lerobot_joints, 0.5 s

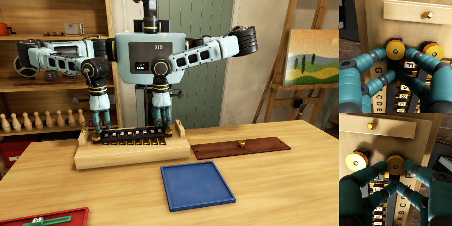R joints 93 55 -97 123 89 -85 -126, 391 -174 82, 0 0 -100, -97 -26 0, 20, tips 17 -18 131, 19 18 131, -19 6 127, -19 -4 127. L joints 105 27 -108 118 -83 74 101, 361 42 82, 0 0 -100, 97 23 -1, 23, tips 18 19 130, 19 -20 131, -19 -7 127, -19 7 127. Torso joints 636. Base. Camera 1083 46 442, -92 4 -40, 4 100 1
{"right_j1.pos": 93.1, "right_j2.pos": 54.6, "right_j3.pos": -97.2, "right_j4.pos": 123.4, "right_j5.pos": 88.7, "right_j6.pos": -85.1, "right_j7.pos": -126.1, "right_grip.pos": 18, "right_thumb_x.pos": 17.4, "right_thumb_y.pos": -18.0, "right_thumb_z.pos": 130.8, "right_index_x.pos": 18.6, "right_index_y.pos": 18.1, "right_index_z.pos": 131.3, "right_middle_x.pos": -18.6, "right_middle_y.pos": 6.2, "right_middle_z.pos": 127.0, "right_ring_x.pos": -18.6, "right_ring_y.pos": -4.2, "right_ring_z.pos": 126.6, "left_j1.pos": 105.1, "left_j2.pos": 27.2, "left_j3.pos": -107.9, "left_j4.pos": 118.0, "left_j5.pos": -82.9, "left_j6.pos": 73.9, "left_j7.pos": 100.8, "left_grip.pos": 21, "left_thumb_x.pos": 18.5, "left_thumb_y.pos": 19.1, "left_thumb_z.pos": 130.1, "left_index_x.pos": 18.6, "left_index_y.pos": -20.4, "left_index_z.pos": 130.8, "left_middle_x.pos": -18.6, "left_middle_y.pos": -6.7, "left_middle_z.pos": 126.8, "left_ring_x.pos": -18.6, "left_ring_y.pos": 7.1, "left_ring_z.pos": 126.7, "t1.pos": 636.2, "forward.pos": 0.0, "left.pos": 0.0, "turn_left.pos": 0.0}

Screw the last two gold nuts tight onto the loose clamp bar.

{"right_j1.pos": 92.5, "right_j2.pos": 54.0, "right_j3.pos": -96.6, "right_j4.pos": 122.2, "right_j5.pos": 88.6, "right_j6.pos": -85.3, "right_j7.pos": -112.9, "right_grip.pos": 4, "right_thumb_x.pos": 18.6, "right_thumb_y.pos": 4.1, "right_thumb_z.pos": 121.7, "right_index_x.pos": 16.6, "right_index_y.pos": -15.3, "right_index_z.pos": 113.3, "right_middle_x.pos": -18.6, "right_middle_y.pos": -12.5, "right_middle_z.pos": 116.1, "right_ring_x.pos": -18.6, "right_ring_y.pos": 13.8, "right_ring_z.pos": 115.6, "left_j1.pos": 104.5, "left_j2.pos": 27.3, "left_j3.pos": -107.3, "left_j4.pos": 118.6, "left_j5.pos": -83.2, "left_j6.pos": 74.5, "left_j7.pos": 89.1, "left_grip.pos": 29, "left_thumb_x.pos": 18.5, "left_thumb_y.pos": 24.1, "left_thumb_z.pos": 130.5, "left_index_x.pos": 18.6, "left_index_y.pos": -24.8, "left_index_z.pos": 130.8, "left_middle_x.pos": -18.6, "left_middle_y.pos": -23.6, "left_middle_z.pos": 130.7, "left_ring_x.pos": -18.6, "left_ring_y.pos": 23.2, "left_ring_z.pos": 130.5, "t1.pos": 636.3, "forward.pos": 0.1, "left.pos": 0.0, "turn_left.pos": 0.0}
